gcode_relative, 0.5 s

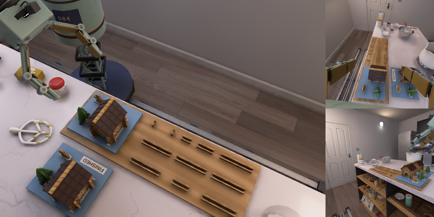R 728 203 289, 37 60 -70, 85 -52 1, 176. Base. Camera 1246 427 892, -55 2 -84, 4 100 0

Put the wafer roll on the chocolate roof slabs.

G91 G1 X-3.9 Y-6.7 Z13.1
